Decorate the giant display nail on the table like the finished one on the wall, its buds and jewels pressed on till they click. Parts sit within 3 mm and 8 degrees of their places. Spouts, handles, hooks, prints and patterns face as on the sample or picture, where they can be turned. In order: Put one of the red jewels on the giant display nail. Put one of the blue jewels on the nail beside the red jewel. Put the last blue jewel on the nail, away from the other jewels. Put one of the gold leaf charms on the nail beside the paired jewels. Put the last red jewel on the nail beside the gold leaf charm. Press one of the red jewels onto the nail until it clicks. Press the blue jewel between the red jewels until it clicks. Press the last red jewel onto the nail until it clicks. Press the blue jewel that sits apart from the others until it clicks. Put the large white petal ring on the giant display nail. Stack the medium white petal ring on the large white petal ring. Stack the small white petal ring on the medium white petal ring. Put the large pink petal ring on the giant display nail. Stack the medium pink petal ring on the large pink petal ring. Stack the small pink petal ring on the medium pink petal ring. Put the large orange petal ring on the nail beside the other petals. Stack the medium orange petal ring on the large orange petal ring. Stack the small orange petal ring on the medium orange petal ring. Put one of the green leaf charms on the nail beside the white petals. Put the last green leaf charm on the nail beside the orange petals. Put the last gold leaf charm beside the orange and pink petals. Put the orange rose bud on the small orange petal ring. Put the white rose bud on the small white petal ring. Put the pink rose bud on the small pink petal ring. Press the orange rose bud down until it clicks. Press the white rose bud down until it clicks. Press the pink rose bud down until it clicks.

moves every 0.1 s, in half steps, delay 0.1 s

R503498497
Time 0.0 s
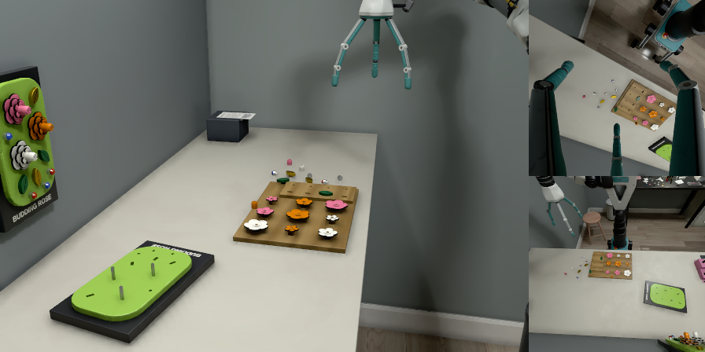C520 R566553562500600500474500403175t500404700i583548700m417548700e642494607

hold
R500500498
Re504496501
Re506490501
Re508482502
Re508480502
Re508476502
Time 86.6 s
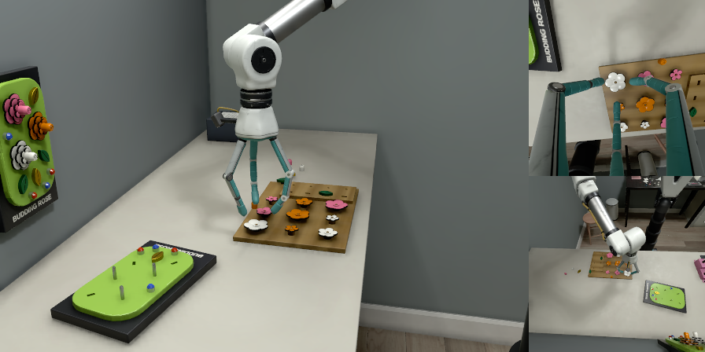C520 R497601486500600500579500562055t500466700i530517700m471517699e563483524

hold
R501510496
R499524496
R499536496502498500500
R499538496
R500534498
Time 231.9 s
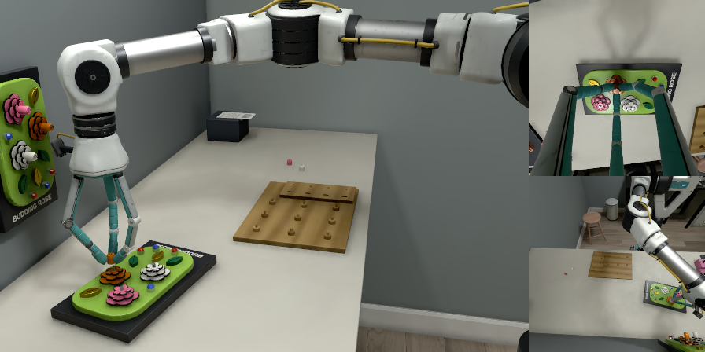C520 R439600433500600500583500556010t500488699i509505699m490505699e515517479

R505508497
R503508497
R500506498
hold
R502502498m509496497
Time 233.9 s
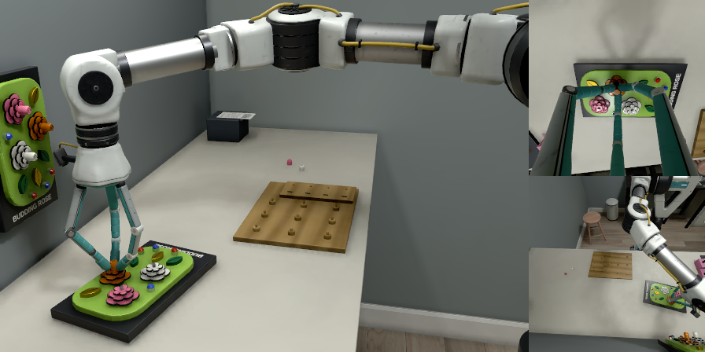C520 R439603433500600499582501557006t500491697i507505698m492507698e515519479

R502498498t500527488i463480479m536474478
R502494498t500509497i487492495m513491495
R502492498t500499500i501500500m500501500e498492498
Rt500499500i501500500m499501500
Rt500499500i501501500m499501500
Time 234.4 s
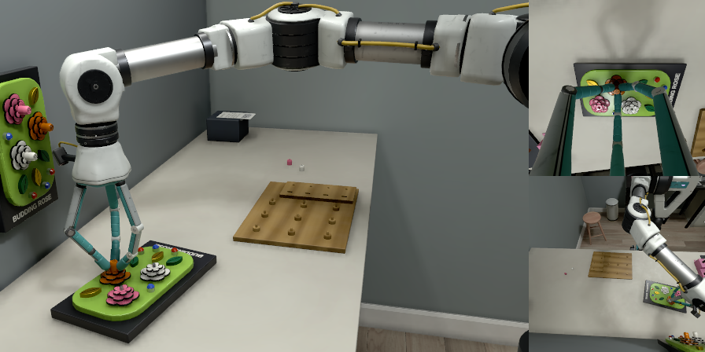C520 R439602433500600500582500557011t500488697i510506699m490508699e515518479

Rt500499499i501501499m499501499
hold
hold
hold
Rt500493502i508504501m493503501
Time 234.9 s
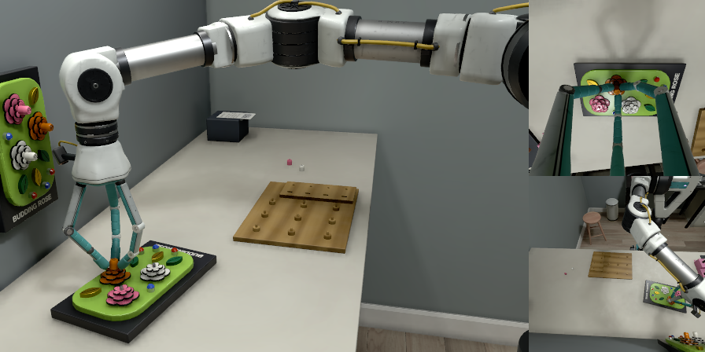C520 R439602433500600500582500557014t500487696i511507698m489509698e515518479

Rt500492502
Rt500493502i507504501m493502501
Rt500496501
Rt500498501
hold
Ri501500500
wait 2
R503480497
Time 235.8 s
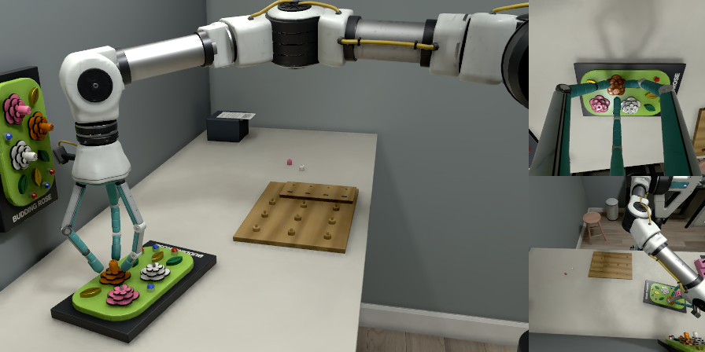C520 R439602433500600500582500557032t500478699i520511700m481512699e515518479

R506460501
R519442527
R537436557500498500500t500502500i497499500m502498500
R554450589t500504499i494497499m505497499
R564466610500496500500t500517494i478488492m521487492
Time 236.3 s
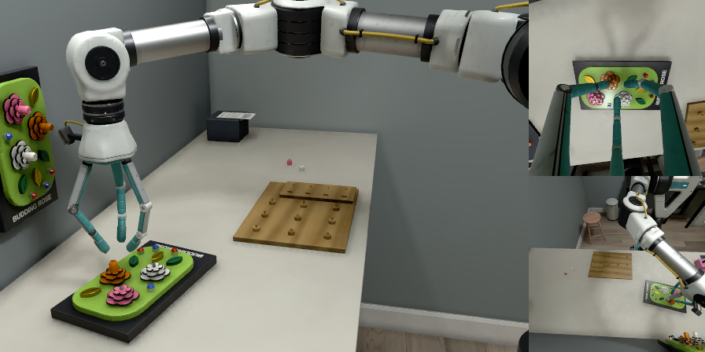C520 R442594438500600500582500557030t500479699i518511699m482511699e518514483

R572486620500496498500t500502499i497498499m503498499
R574496622500496498500t500512497i486492495m514492495
R576502623500496498500t500492504i511506505m490506505
R574504622500496500500
R574504622500494500500e588500586
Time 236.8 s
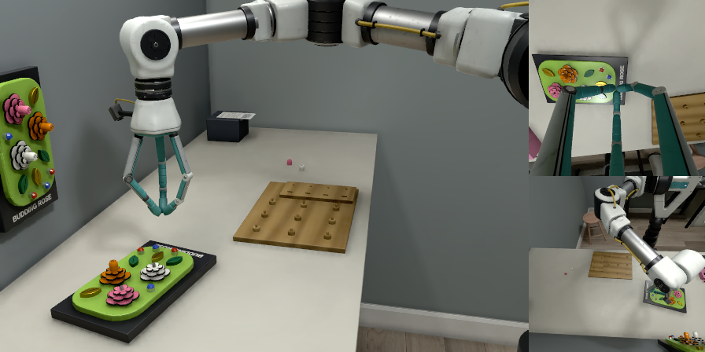C520 R457592463500600500580501560010t500487698i509505698m491505698e532511505

R574504624
R574504624502496498500i501501500
R576506623502496498500
R574506622500496498500
R574504622500496498500
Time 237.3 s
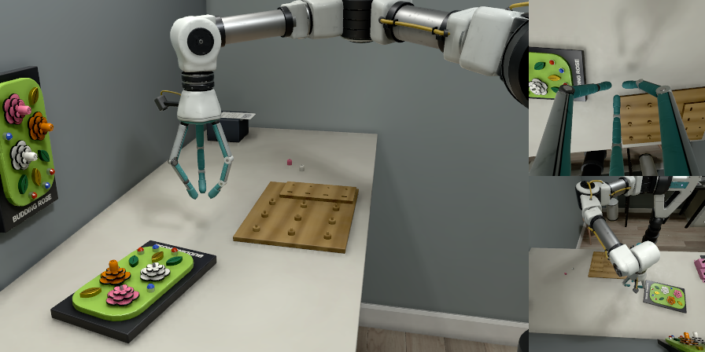C520 R472593488499600500578500562024t500482700i517509700m484509700e552512522

R574504622500496498500
R574504622500496500500
R574504622500496500500e594512539
R574504622500496500500e593506532
R574504622502494498500
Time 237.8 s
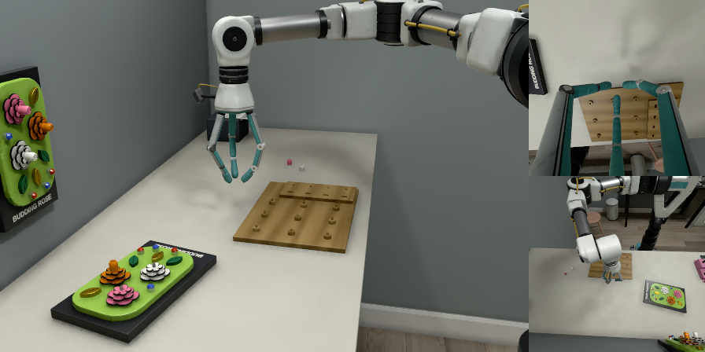C520 R488595516499600499576501565024t500482700i517509700m484509700e576515534

R574506622
R574506622502496498500
R574506624500496500500
R574504624500496500500
R576504625500496500500
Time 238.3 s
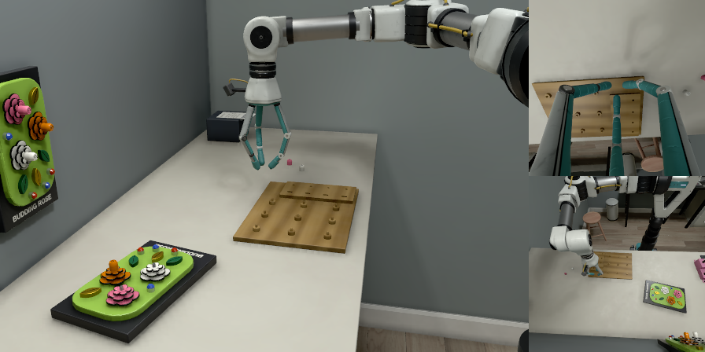C520 R502596539500600500574500567024t500482700i517509700m484509700e590516537

R576504623502496500500
R576506623502496500500
R574506622502496500500
R572510620500496500500
R566516610500496498500
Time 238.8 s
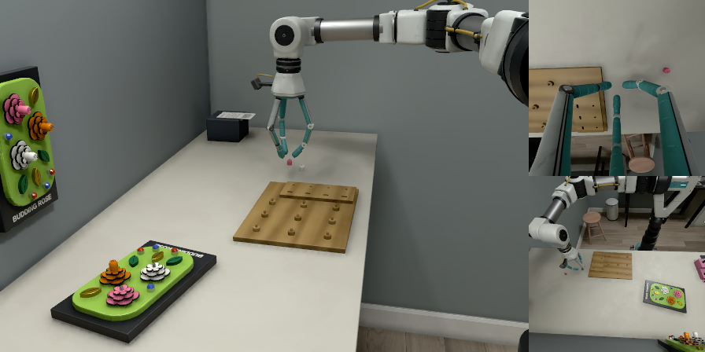C520 R518598567499600499572501569024t500482700i517509700m484509700e603520538

R560522595502496498500
R543524568
R528524543502498500500
R514516521
hold
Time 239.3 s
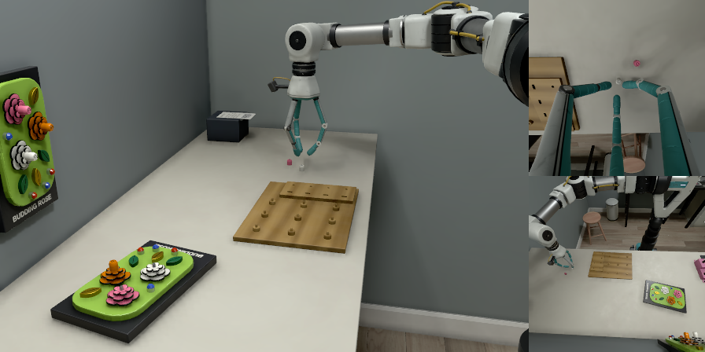C520 R527603581500600500571500571024t500482700i517509700m484509700e605521538

hold
hold
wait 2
R501496494
hold
hold
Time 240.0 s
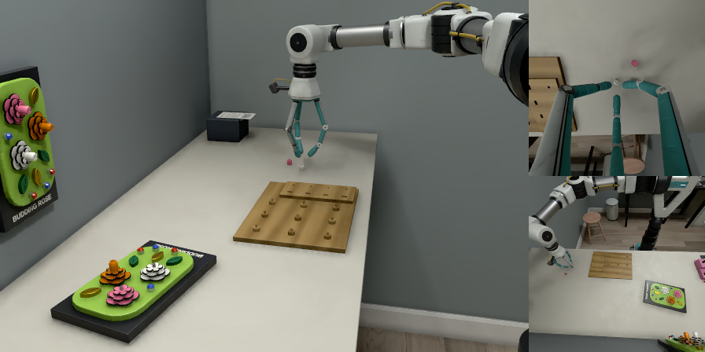C520 R527604582500600500571500571024t500482700i517509700m484509700e606521538

hold
hold
R500510498
R498524498
R497538497e482504500
R497542497
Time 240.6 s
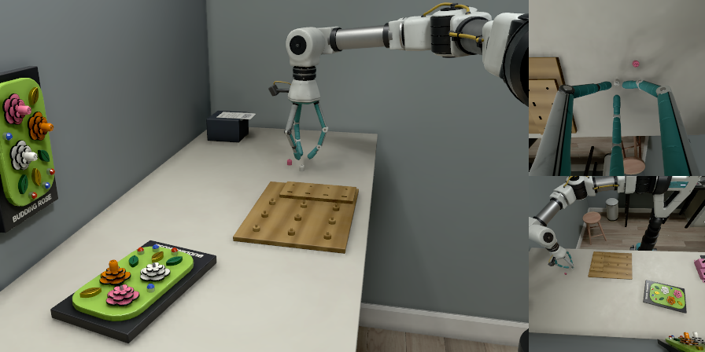C520 R527607582500600500571500570024t500482700i517509700m484509700e605522538

R498536498
R501530496
R502518498
hold
hold
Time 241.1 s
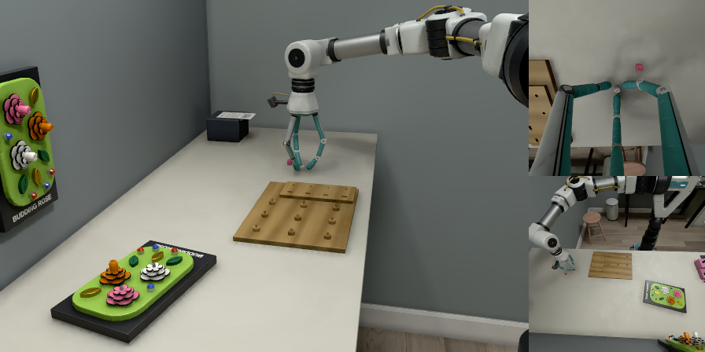C520 R526614582500600500571500571024t500482700i517509700m484509700e603523538

Rt500503500i496498500m503498500
Rt500505500i495497500m505497500
Rt500505500i495497500m505497500
Rt500505500i495497500m504498500
Rt500504499i494497498m505497498
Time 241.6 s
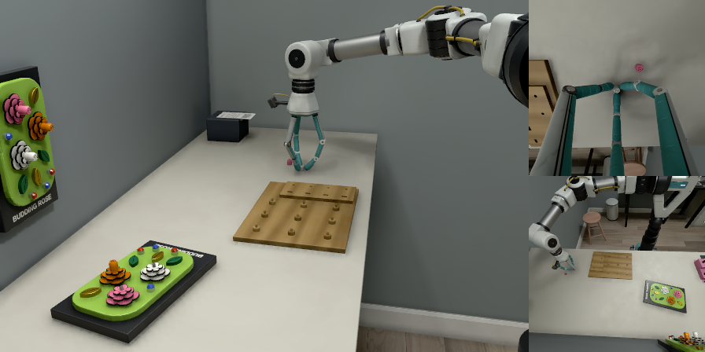C520 R526614582500600500571500571014t500487700i512507700m489506700e603523538

Rt500507497i490494496m510495496
hold
hold
hold
R500480492
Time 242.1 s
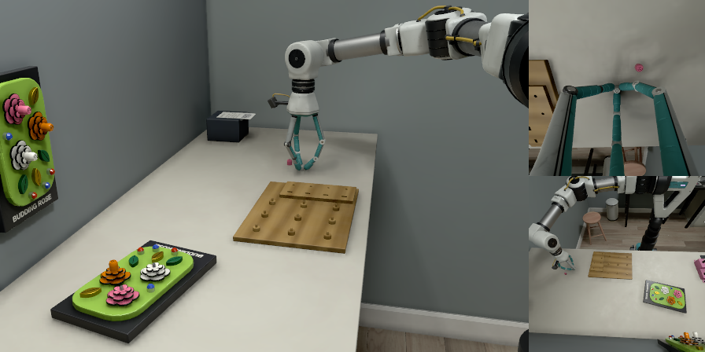C520 R526614582500600500571500571010t500489699i510506700m490506699e603523538

R496462483500502500500t500505499
R481446455500508500500
R467442423500514500500
R451450395500518500500
R444462378500520500500
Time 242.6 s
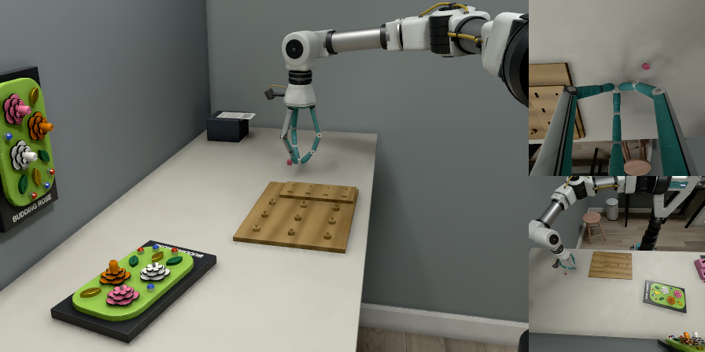C520 R523606575500600500574500567010t500488699i510505700m490505699e604521538

R440474371500522500500
R439482366500524500500e464488498
R441486367500524500500
R441486367498524500500
R441488367498524500500
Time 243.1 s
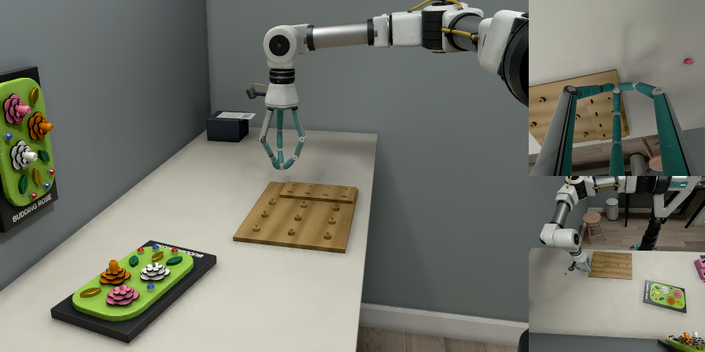C520 R509602547500600501585500553010t500488699i510505700m490505699e598519538

R439488366498524500500
R439488366500524500500e429488489
R439488366500524500500e423488486
R441488367500524500500e418484480
R439488366498524502500
